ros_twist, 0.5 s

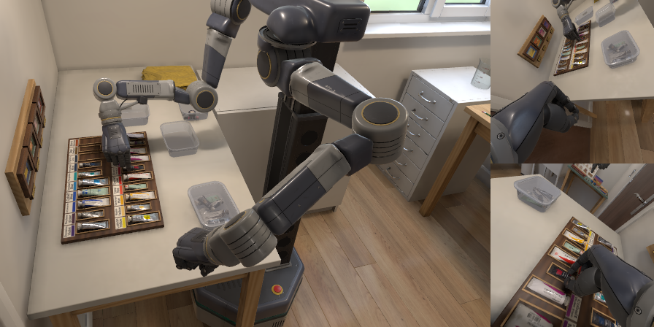R 450 -11 32, -10 1 -99, 0 100 1, 2, tips 16 34 125, 16 58 126, 7 44 67, -10 42 60, -21 40 54. L 335 500 153, 0 0 -100, -50 87 0, 0, tips 14 -39 123, 19 -49 125, 7 -44 68, -10 -41 61, -21 -40 55. Base. Camera 451 947 804, -30 -72 -63, -95 31 9

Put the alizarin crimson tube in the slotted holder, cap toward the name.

right_twist: {linear: {x: 0.000, y: 0.000, z: 0.000}, angular: {x: 0.00, y: 0.00, z: 0.00}}
right_gripper: {position: 0.009}
right_thumb: {thumb_x: -0.001, thumb_y: -0.019, thumb_z: 0.002}
right_index: {index_x: -0.004, index_y: 0.021, index_z: 0.003}
right_middle: {middle_x: 0.000, middle_y: 0.000, middle_z: 0.000}
right_ring: {ring_x: 0.000, ring_y: 0.000, ring_z: -0.004}
right_little: {little_x: 0.000, little_y: 0.000, little_z: 0.000}
left_twist: {linear: {x: 0.000, y: 0.000, z: 0.000}, angular: {x: 0.00, y: 0.00, z: 0.00}}
left_gripper: {position: 0.000}
left_thumb: {thumb_x: 0.000, thumb_y: 0.000, thumb_z: 0.000}
left_index: {index_x: 0.000, index_y: 0.000, index_z: 0.000}
left_middle: {middle_x: 0.000, middle_y: 0.000, middle_z: 0.000}
left_ring: {ring_x: 0.000, ring_y: 0.000, ring_z: 0.000}
left_little: {little_x: 0.000, little_y: 0.000, little_z: 0.000}
cmd_vel: {linear: {x: 0.000, y: 0.000}, angular: {z: 0.000}}
